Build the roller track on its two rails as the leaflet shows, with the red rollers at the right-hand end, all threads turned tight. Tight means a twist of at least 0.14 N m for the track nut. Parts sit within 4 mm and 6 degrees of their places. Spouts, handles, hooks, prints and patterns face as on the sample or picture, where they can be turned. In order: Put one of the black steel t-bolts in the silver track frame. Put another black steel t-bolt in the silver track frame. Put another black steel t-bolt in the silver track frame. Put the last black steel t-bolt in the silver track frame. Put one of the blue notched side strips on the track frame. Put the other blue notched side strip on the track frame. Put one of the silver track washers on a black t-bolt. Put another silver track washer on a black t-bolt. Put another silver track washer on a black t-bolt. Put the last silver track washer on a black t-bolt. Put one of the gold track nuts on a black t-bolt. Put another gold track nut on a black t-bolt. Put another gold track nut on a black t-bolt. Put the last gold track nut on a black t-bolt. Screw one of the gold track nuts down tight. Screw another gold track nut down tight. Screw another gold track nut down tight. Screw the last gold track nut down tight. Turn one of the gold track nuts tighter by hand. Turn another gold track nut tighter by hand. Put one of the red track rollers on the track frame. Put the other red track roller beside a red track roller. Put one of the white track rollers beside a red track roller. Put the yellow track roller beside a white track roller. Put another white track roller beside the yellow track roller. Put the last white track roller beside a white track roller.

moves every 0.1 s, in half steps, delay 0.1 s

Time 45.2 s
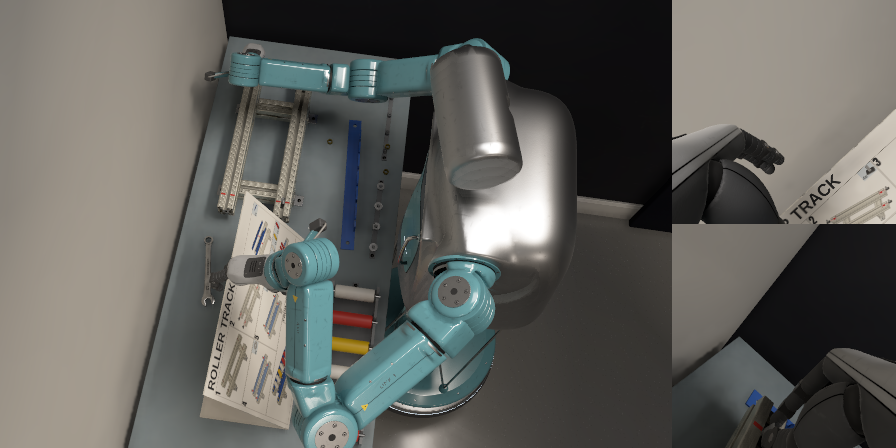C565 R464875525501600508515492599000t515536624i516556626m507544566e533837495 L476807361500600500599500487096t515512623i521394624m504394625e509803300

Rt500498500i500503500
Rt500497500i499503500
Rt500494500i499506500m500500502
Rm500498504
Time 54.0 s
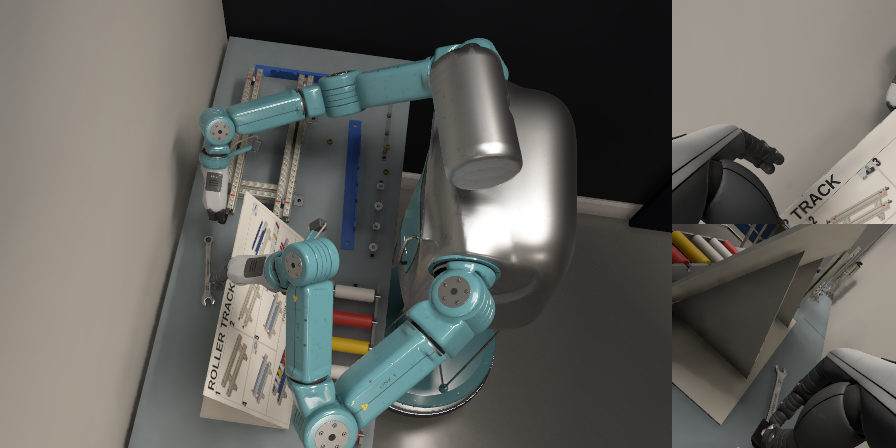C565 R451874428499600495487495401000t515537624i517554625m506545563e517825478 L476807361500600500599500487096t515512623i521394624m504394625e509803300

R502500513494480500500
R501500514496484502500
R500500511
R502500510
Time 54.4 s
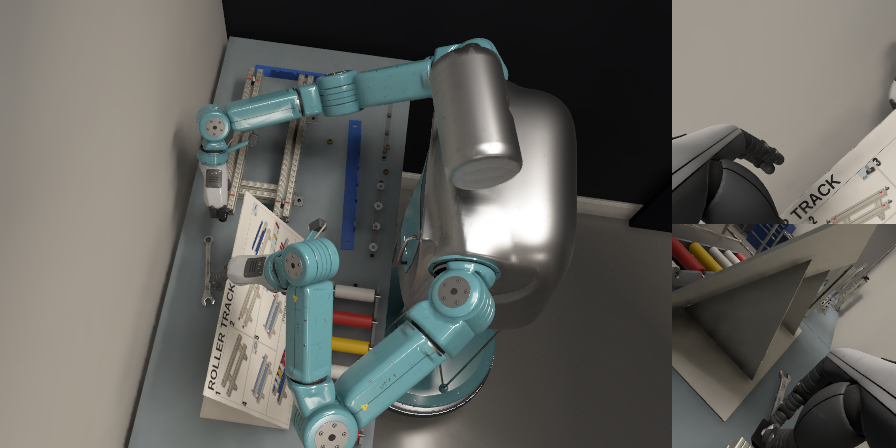C565 R451874430499600492497492400000t515537624i517554625m506545563e516823477 L476807361500600500599500487096t515512623i521394624m504394625e509803300

R502500510
R502502510
R500502508
R500500506
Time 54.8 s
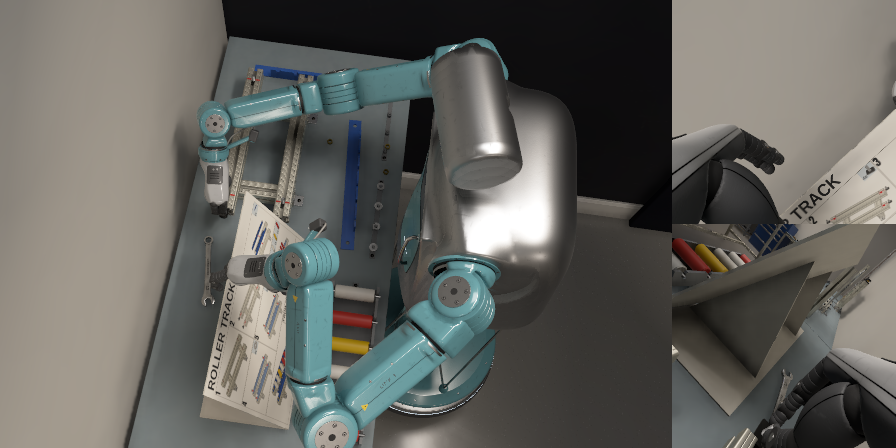C565 R451875432499600492497492400000t515537624i517554625m506545563e516823478 L476807361500600500599500487096t515512623i521394624m504394625e509803300

hold
hold
hold
R500500503
R500500506
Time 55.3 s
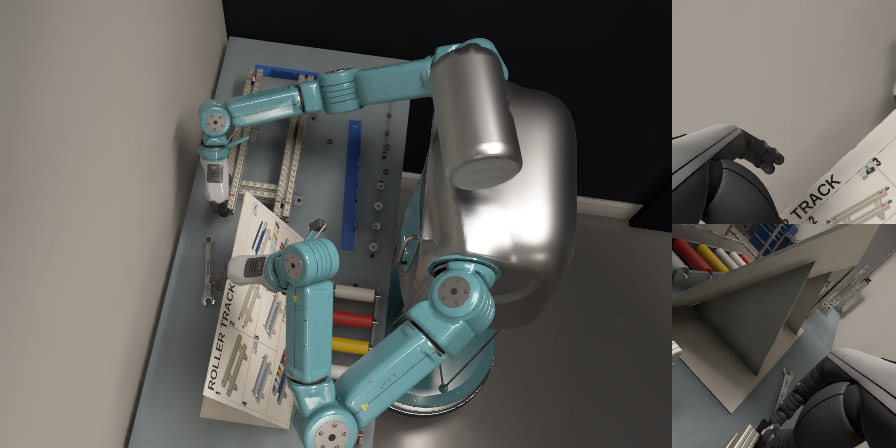C565 R451875432499600492497492400000t515537624i517554625m506545563e517823479 L476807361500600500599500487096t515512623i521394624m504394625e509803300

R502500507
R500500506
R502500504
hold
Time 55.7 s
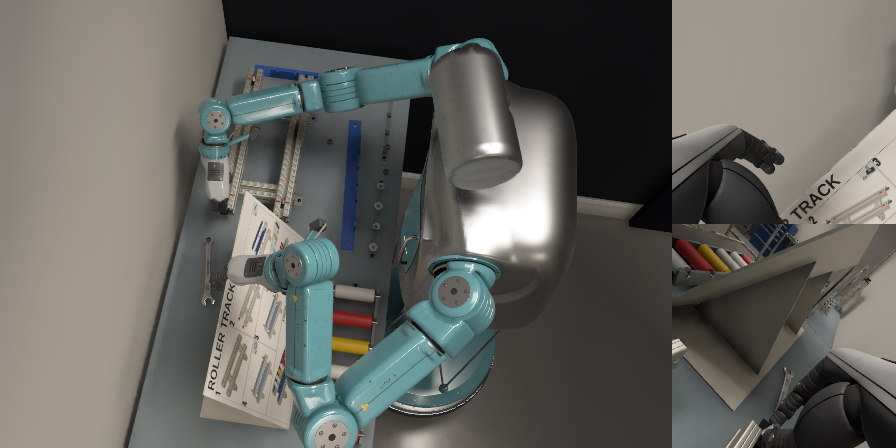C565 R451875434499600492497492400000t515537624i517554625m506545563e517824480 L476807361500600500599500487096t515512623i521394624m504394625e509803300

R502500504
R499500504
R499500504
R500500503
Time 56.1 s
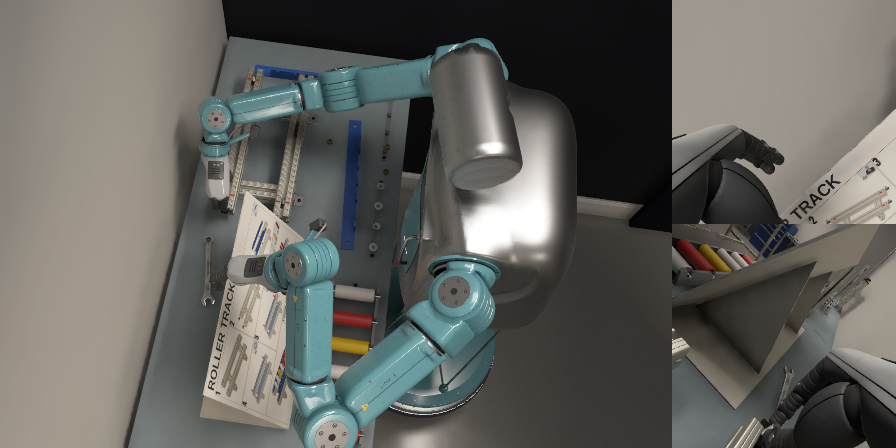C565 R451875435499600492497492400000t515537624i517554625m506545563e517824480 L476807361500600500599500487096t515512623i521394624m504394625e509803300

hold
R501500501
hold
hold
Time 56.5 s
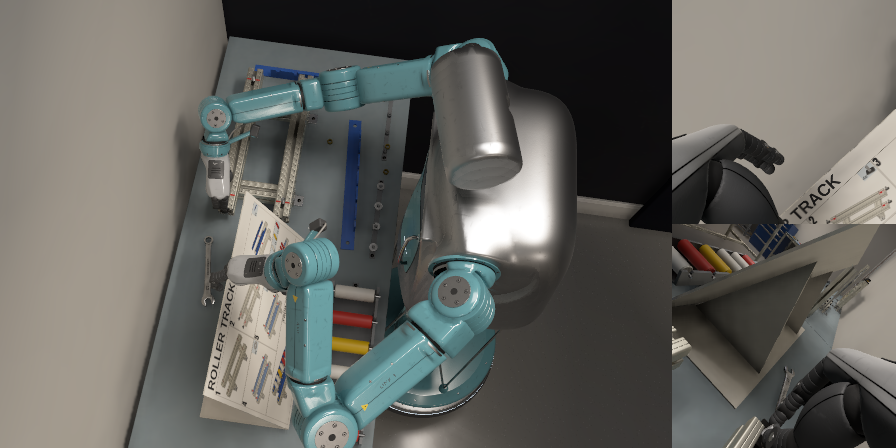C565 R452875435499600492497492400000t515537624i517554625m506545563e517824481 L476807361500600500599500487096t515512623i521394624m504394625e509803300

R502500513
R502500524
R504500531
R505500530t502510497i501490497
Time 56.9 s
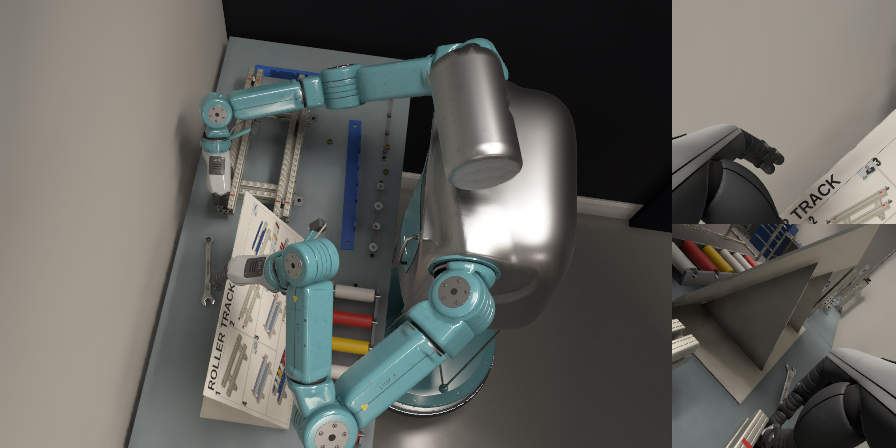C565 R452875438499600492497492400000t515537624i517554625m506545563e518824482 L476807361500600500599500487096t515512623i521394624m504394625e509803300

R504500523
R503500517
hold
R500500503
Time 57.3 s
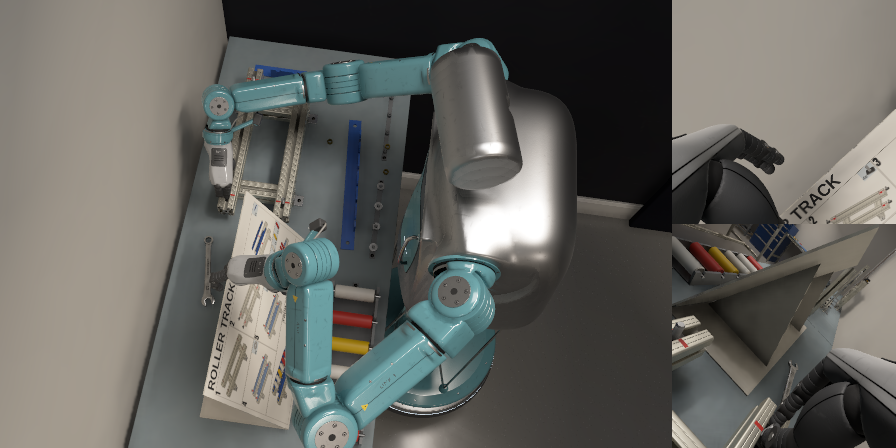C565 R453875443499600492497492400000t516537624i516555626m506545563e519825485 L476807361500600500599500487096t515512623i521394624m504394625e509803300

hold
hold
Rt501507498i501492497
Rt500502499i500497499
Rt500499500i500501500
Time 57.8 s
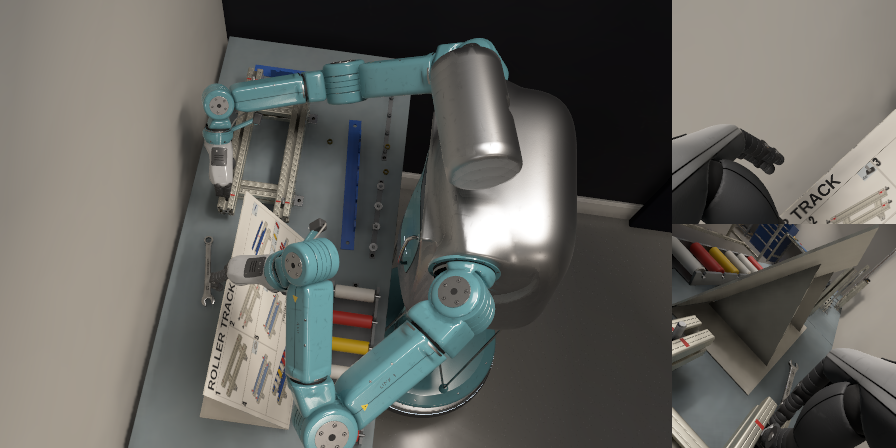C565 R453875443499600492497492400000t516537624i516555626m506545563e519825486 L476807361500600500599500487096t515512623i521394624m504394625e509803300

Rt500499500i500501500
Rt500499500i500502500
Rt500498500i499503500
Rt500494500i499508500m500500502
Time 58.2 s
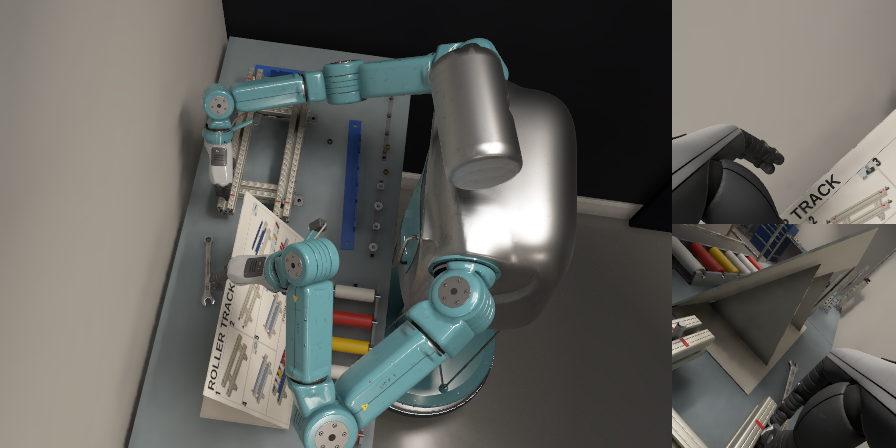C565 R453875443499600492497492400001t516535624i516557626m506545563e519825486 L476807361500600500599500487096t515512623i521394624m504394625e509803300

Rt500494500
Rt500497500m500499507
Rm500499504
Rm500499507
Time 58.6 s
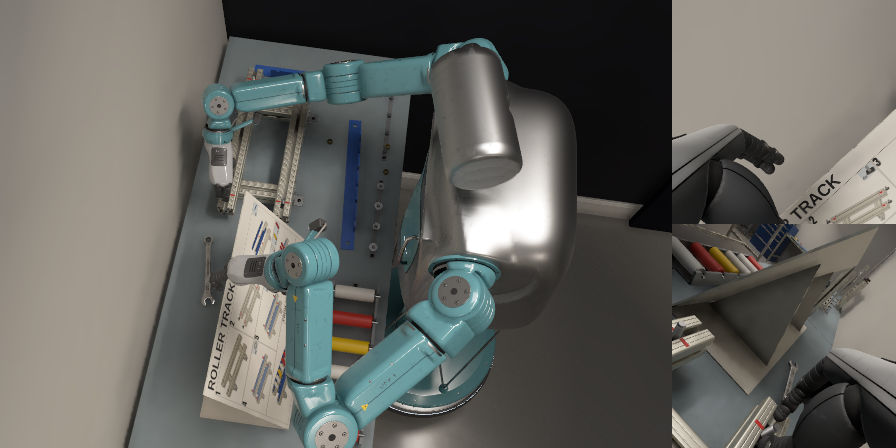C565 R453875443499600492497492400009t515530624i515564626m506544567e519825485 L476807361500600500599500487096t515512623i521394624m504394625e509803300

Rm500500505
Rm500500505
hold
hold
R500484500
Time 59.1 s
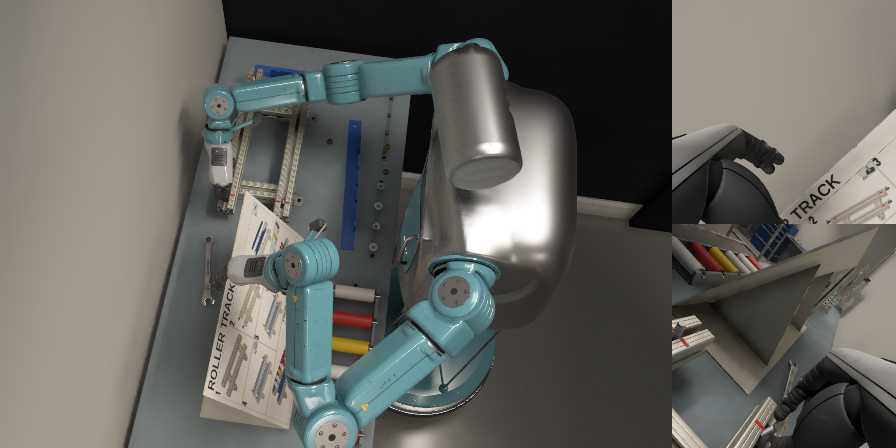C565 R453875443499600492497492400009t516530624i515564626m506543574e519825485 L476807361500600500599500487096t515512623i521394624m504394625e509803300

R500464500
R500448500e496482519
R500442500e495480520
R500448500
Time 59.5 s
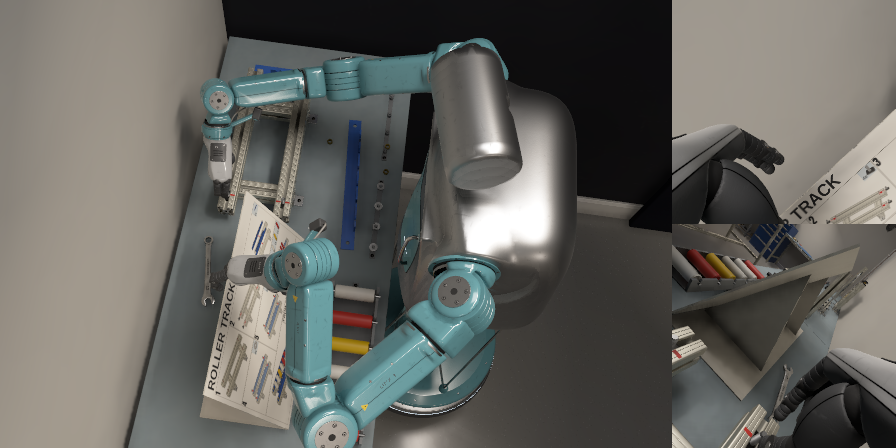C565 R453868443499600492497492400009t516530624i515564626m506543574e519823488 L476807361500600500599500487096t515512623i521394624m504394625e509803300

R500462500
R500478500
hold
hold
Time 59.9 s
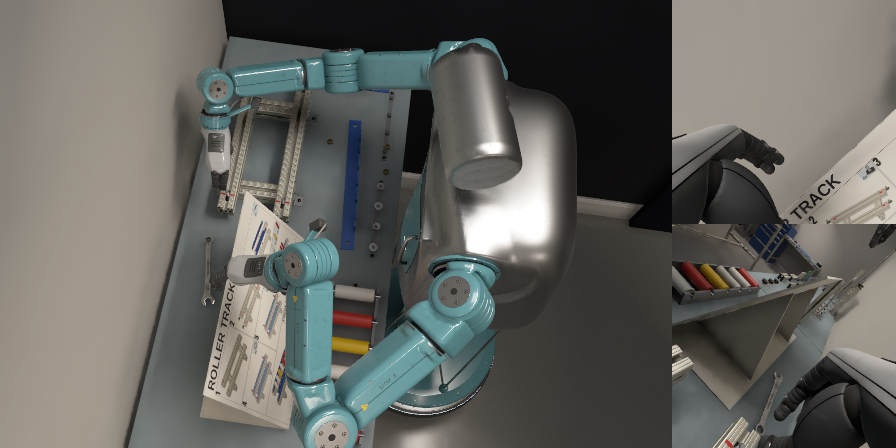C565 R453860443499600492497492400009t516530624i515564626m506543574e518820490 L476807361500600500599500487096t515512623i521394624m504394625e509803300

hold
Rt500499500i500501500m500500501
Rt499490502i500512502m499501512
Rt499475502i501524502m498510532
Rt500466500i504534499m497538547
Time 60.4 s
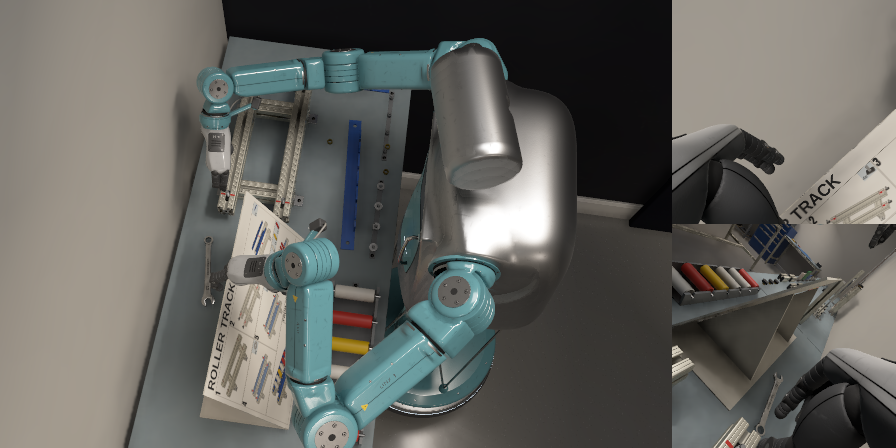C565 R453860443499600492497492400018t515525625i515572627m506543582e518820490 L476807361500600500599500487096t515512623i521394624m504394625e509803300

Rt501470497i504528496m498559537
Rt501480496i505517496m500552517
Rm501528503
Rt500495499m501510499
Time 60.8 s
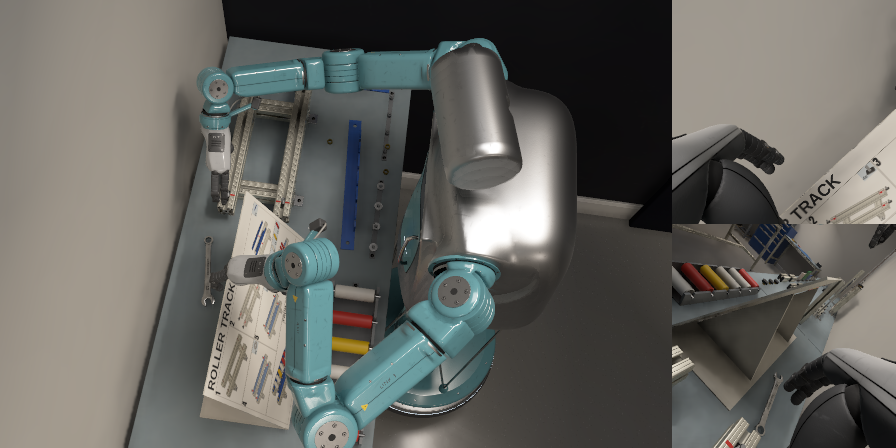C565 R453860443499600492497492400096t515491623i520604624m504601626e518820490 L476807361500600500599500487096t515512623i521394624m504394625e509803300

hold
Ri500501500
hold
hold
R517502505500490500500t500503501i500492501m500497500
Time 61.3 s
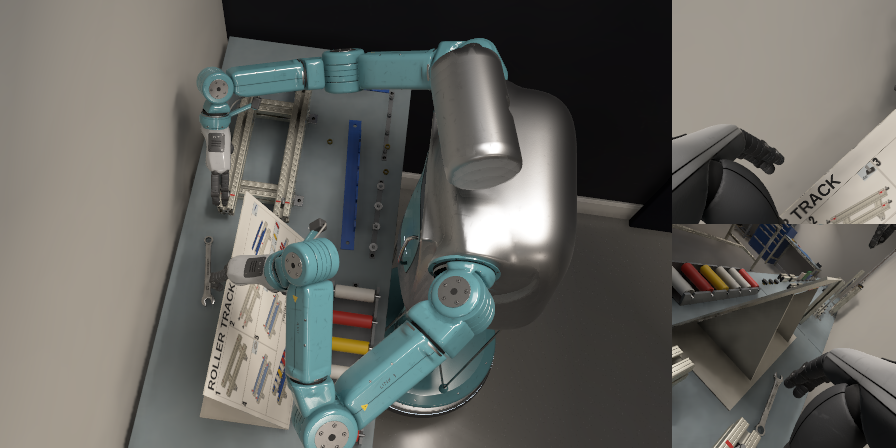C565 R453860443499600492497492400096t515488623i521606624m504606625e518820490 L476807361500600500599500487096t515512623i521394624m504394625e509803300

R540506510501478499500t500508501i500487501m500491500
R563508515501464499500t500511501i500485501m500487500
R579510521503454500500t500512500i500487500m500487500
R589512522503448500500t500512500i500487500m500487500
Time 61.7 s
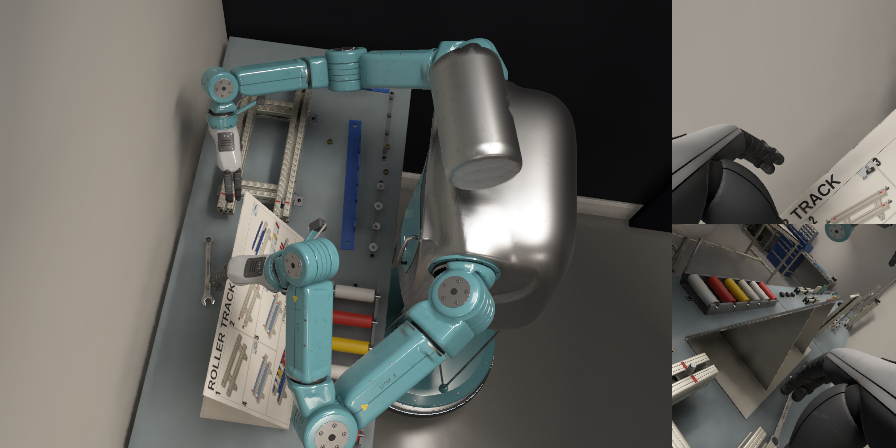C565 R460861445500600493512493401085t515495624i521593625m504598625e520822493 L476807361500600500599500487096t515512623i521394624m504394625e509803300

R594512522503446500500t500512500i500488500m500488500
R596512523503444500500t500513500i500488500m500488500
R596514523503444500500t500512500i500488500m500488500e529498546
R596514523503444500500t500511500i500488500m500488500e525482556
